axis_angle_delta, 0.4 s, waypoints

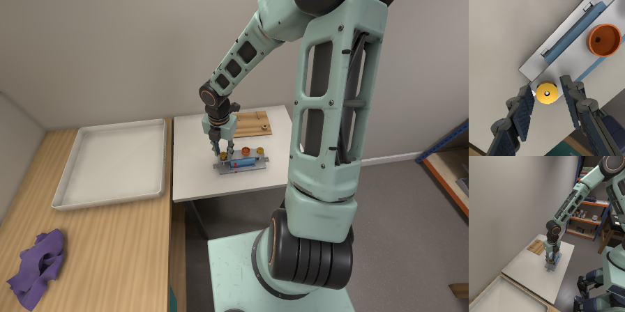R 426 81 91, 0 -2 -100, -54 -84 2, 38. Base. Camera -10 121 713, 55 -10 -83, -19 -98 0

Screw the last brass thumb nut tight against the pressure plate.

position: -0.2 0.0 0.0; rotation: 0.00 0.02 1.00 23.9; gripper: 0.1
base: 0.0 0.0 0.0
